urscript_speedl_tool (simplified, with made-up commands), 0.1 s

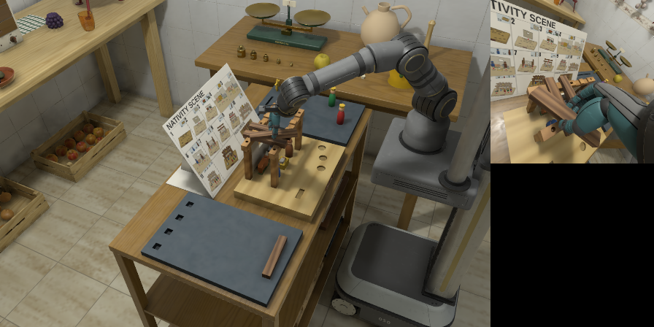R 47 805 1031, -16 98 -12, -8 11 99, 21, tips 13 22 105, 18 55 106, 4 56 105. Base. Camera 1052, -3 67 74, 100 5 0

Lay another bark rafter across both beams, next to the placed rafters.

speedl(in_tool([-0.017, 0.229, -0.021, -0.18, 0.07, 0.93]), a=5)
rq_move(235)
set_thumb([0.000, 0.000, 0.000])
set_index([0.000, 0.000, 0.000])
set_middle([0.000, 0.000, 0.000])
set_base([0.000, 0.000, 0.00])
